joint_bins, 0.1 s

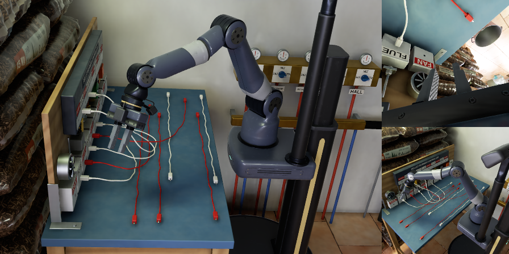R joints -34 42 59 14 51 -27, 576 402 205, 29 42 -86, -82 57 0, 28. Torso joints 484. Base. Camera 448 1558 900, -7 -88 -47, -100 4 6

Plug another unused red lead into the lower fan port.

126 133 129 136 126 111 65 128 128 128 128
